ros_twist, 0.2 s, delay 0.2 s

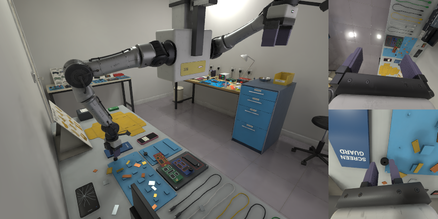R -24 -508 848, 0 0 -100, 96 27 0, 30. L 508 -52 1435, 0 0 -100, 0 -100 0, 94. Base. Camera 752 -704 1449, -74 54 -40, 59 80 -2

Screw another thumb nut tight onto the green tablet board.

right_twist: {linear: {x: 0.010, y: -0.011, z: -0.050}, angular: {x: 0.00, y: 0.00, z: 0.00}}
right_gripper: {position: 0.030}
left_twist: {linear: {x: 0.000, y: 0.000, z: 0.000}, angular: {x: 0.00, y: 0.00, z: 0.00}}
left_gripper: {position: 0.094}
cmd_vel: {linear: {x: 0.000, y: 0.000}, angular: {z: 0.00}}
